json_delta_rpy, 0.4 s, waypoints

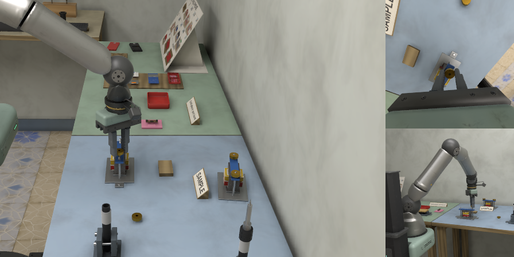R 487 -209 97, 0 0 -100, -83 -55 0, 24. Base. Camera 521 -1329 746, 13 88 -46, 99 -11 6

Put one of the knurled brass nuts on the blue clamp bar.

{"arm": {"position": {"x": 0.3, "y": 0.3, "z": -10.2}, "rotation": {"roll": 0.0, "pitch": -0.2, "yaw": -0.5}, "grip": 0.00}, "base": {"forward": 0.0, "left": -0.4, "turn_left": 0.0}}
